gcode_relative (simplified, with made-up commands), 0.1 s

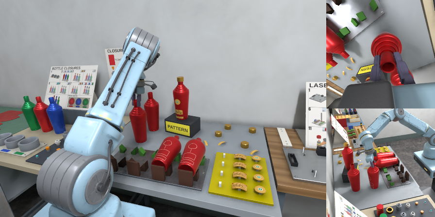R 634 145 202, -16 6 -99, 39 92 -1, 27. Base. Camera -189 -294 500, 88 33 -34, 32 -94 -8

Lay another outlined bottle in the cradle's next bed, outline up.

G91 G1 X0.0 Y0.0 Z6.1 A0.0 B0.0 C0.0 S0.0
